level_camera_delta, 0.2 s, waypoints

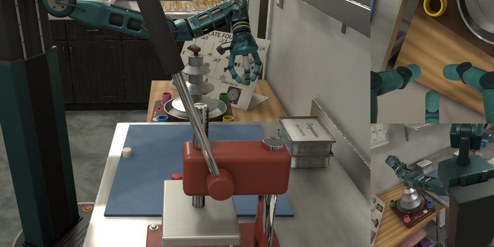R 209 469 1343, 14 99 -9, 2 8 100, 34, tips 0 -25 152, 21 12 152, -23 13 152. Base. Camera 1458, 0 43 90, 100 0 0

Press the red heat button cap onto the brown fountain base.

R485493447502496504502t500499501i501501501m500500501 B500500500
